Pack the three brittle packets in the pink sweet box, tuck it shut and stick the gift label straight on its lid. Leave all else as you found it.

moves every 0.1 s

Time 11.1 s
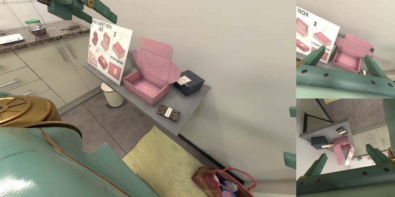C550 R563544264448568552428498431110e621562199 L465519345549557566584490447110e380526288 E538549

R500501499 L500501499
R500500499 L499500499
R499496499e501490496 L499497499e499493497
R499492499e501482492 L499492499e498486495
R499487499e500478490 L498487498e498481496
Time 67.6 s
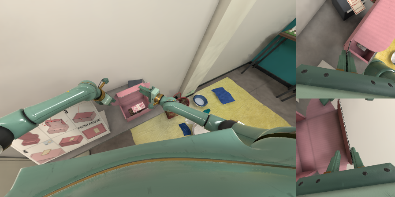C558 R489629346418507557496400507030e591604274 L447641331523592531580500440002e391577262 E490558

R500494504471500485500e499498505
R499494505472499485500e490498514
R500493505473499485500e486494522
R507490501477500487500
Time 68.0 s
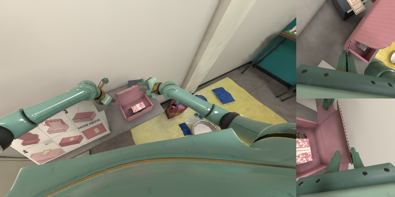C558 R489625347424546546476414546030e592600281 L447641330523592531580500440002e391577262 E490558

R515486498482500490500
R521487496485500492500
R523490500485500492503
R525500512481500489500
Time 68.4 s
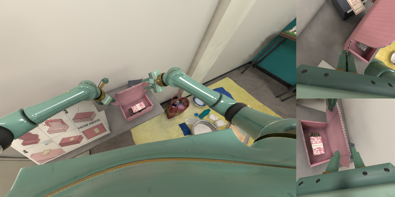C558 R497618345432567531465434567033e596593289 L447641331523592532580500440002e391577262 E490558

R524510524477499486500
R518518531475499484500
R511521532475499484503
R507521530475499484500
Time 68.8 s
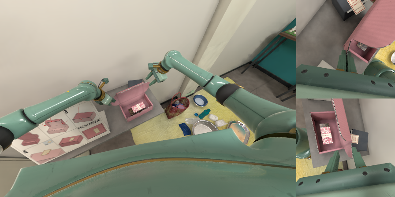C558 R504625357449586502453471583036e587582304 L447641330523592531580500440002e391577262 E490558

R507518526477501485500
R508514520482502488500
R508512514488503491500
R506508509494502494500
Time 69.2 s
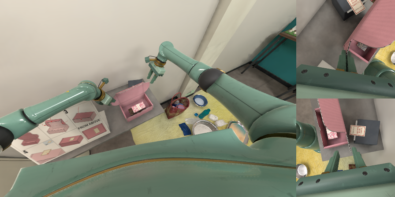C558 R506629363462591482452497588036e567572314 L447641330524592531580500440002e391577262 E490558

R503505506498501497500
hold
hold
R501502503
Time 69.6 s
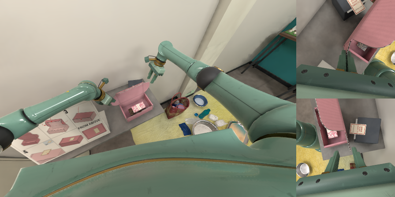C558 R506630364464591481453500588036e565571315 L447641330523592531580500440002e391577262 E490558

hold
R497506504500499500500
R491513506500498500500
R487517506500497500494
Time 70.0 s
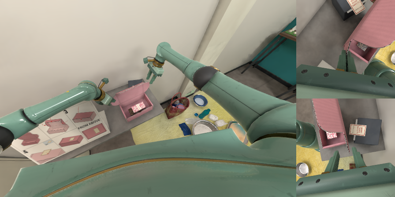C558 R505632364464591480452500587036e561571315 L447641331523592531580500440002e391577262 E490558

R488519504
R491521503501499499494
R493522502
R494517502
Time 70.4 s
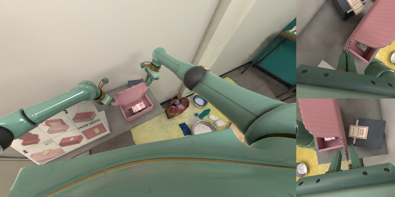C558 R500640363465592480450500586024e551570314 L447641330523592531580500440002e391577262 E490558

R497510503
hold
hold
R500503505500500500476
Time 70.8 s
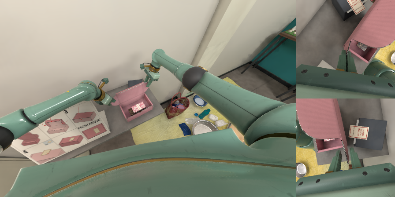C558 R500641363465592480450499586024e550570314 L447641330523592531580500440002e391577262 E490558

R500503505
hold
hold
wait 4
R499504506
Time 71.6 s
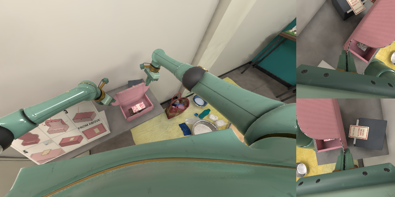C558 R500641363465592480450500587002e550570314 L447641330524592531580500440002e391577262 E490558

hold
hold
hold
R501503503500506500500 L503501501501495499500
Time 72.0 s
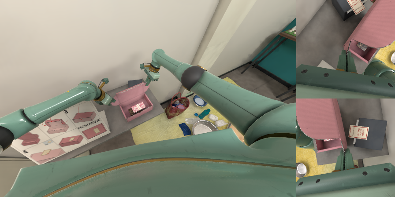C558 R500641363465592480450500586002e549569314 L447641330523592531580500440002e391577262 E490558

R502502500500514501500 L504501500501489499500
R504503497500520501500 L506501499501484499500
R504503495501524502500 L507501498502482499500
R503503493501528503500 L507501498502479499500
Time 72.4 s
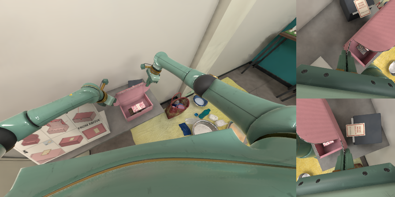C558 R500641362460591491474498597002e566578310 L448641329516591537590502457002e392579261 E490558

R502503492501531503500 L508502498503477499500
R501503491501533503500 L509502499503475499500
R501504490501534504500 L510502499504474499500
R500504490502534505500 L510503499504474500500
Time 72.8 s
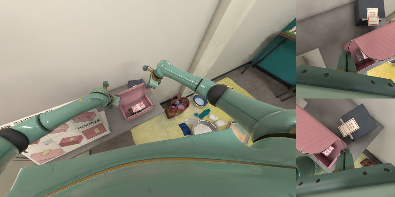C558 R501641357458590514522495597002e580585304 L451641328500590544600503492002e398586261 E490558

R498504490502533505500 L510503499505475500500
R497504491502533506500 L510504500506475499500e515520489
R496505491502531507500 L510504501506476499500
R496505492503528507500 L510504501507479500500
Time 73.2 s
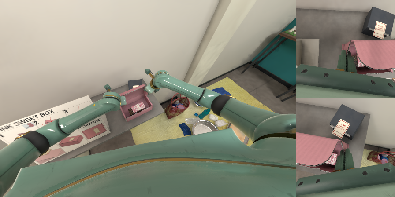C558 R500642353463586534562495579002e584592296 L454642327484586548597503526002e409595261 E490558

R497505493503525507500 L510505500508482500500
R497505494504521507500 L509505500508485500500
R498506494504516507500 L508505499508489501500
R498507494506509507500 L506506497509494503500
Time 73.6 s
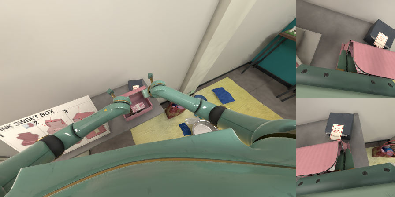C558 R499643350470579553587500550002e582600287 L457643326469580552585500552002e418601259 E490558

R499508492508503506500 L504507495509498504500
R498508491509500505500 L502508493509500505500
R496509491509499505500 L501508492510500506500
R495510491509499505500 L499509492510500506500
